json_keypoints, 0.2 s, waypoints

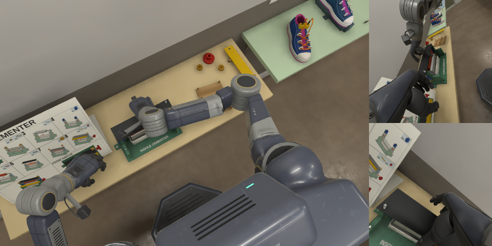R 494 5 984, 0 0 -100, 100 2 0, 96, tips 15 -11 124, 23 104 125, 6 104 126, -12 57 101, -21 38 86. L 367 222 1038, -1 0 -100, -51 86 1, 34, tips 15 -22 125, 21 -71 126, 4 -71 126, -12 -72 122, -27 -74 109. Base. Camera 140 46 1908, 26 -18 -95, -49 -87 2
{"right": {"points": [494.6, 5.1, 1104.2, 436.3, 4.6, 984.4, 552.3, 6.4, 984.1], "thumb": [15.3, -10.5, 123.5], "index": [23.4, 103.8, 124.9], "middle": [5.8, 104.0, 125.7], "ring": [-12.3, 57.4, 100.8], "little": [-20.5, 38.4, 85.6]}, "left": {"points": [368.0, 221.7, 1158.0, 353.5, 245.2, 1038.2, 380.8, 198.8, 1037.9], "thumb": [15.3, -22.4, 124.7], "index": [20.8, -71.2, 125.7], "middle": [4.1, -71.3, 125.5], "ring": [-12.4, -71.6, 121.8], "little": [-27.5, -74.0, 109.5]}, "base": [0.0, 0.0, 0.000]}

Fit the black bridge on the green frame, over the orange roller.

{"right": {"points": [481.6, 6.2, 1106.6, 423.0, 6.0, 986.9, 539.0, 7.0, 986.3], "thumb": [15.5, -11.5, 123.5], "index": [23.3, 105.5, 124.1], "middle": [6.0, 105.8, 125.6], "ring": [-10.1, 40.2, 65.3], "little": [-21.6, 38.5, 62.6]}, "left": {"points": [361.5, 221.3, 1160.3, 347.5, 244.7, 1040.4, 374.9, 198.4, 1040.3], "thumb": [15.3, -22.5, 124.7], "middle": [4.2, -70.8, 125.7], "ring": [-12.4, -71.8, 122.0], "little": [-27.4, -74.1, 109.5]}}
